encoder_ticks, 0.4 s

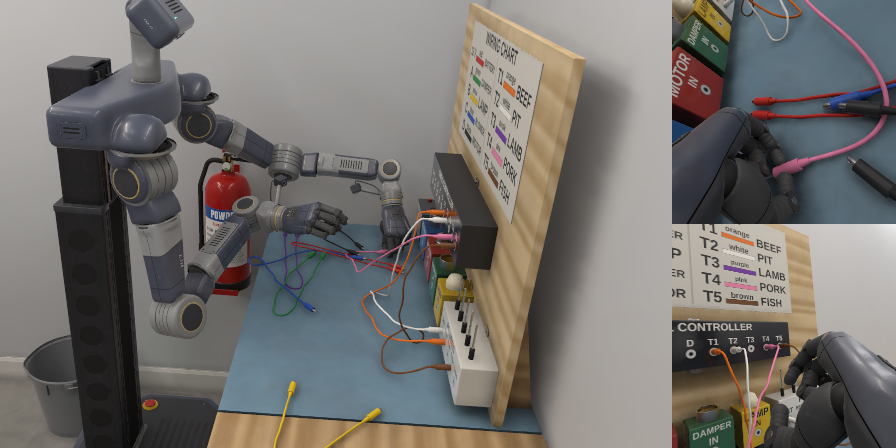R joints 23 17 -81 111 103 85 -72, 490 -74 193, 93 2 -37, 29 -67 68, 12, tips 17 28 106, 18 65 108, 6 44 74, -10 40 66, -22 39 59. L joints 26 64 -55 39 83 -79 -77, 619 189 -4, 0 -1 -100, -22 98 0, 0, tips 18 -36 105, 19 -56 107, 7 -44 67, -10 -40 59, -21 -40 54. Torso joints 558. Base. Camera 464 -1363 786, 0 91 -41, 100 3 7
2314,2241,1122,3310,3217,3018,1224,12,17,28,106,18,65,108,6,44,74,-10,40,66,-22,39,59,2349,2772,1425,2493,2994,1150,1175,0,18,-36,105,19,-56,107,7,-44,67,-10,-40,59,-21,-40,54,558,0,0,2048

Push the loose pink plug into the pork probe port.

2314,2241,1121,3310,3217,3018,1223,11,18,28,107,18,66,108,6,44,74,-10,40,66,-21,39,59,2364,2769,1424,2529,2989,1140,1198,0,20,-50,98,22,-43,99,7,-44,64,-10,-41,57,-21,-41,52,558,0,0,2048
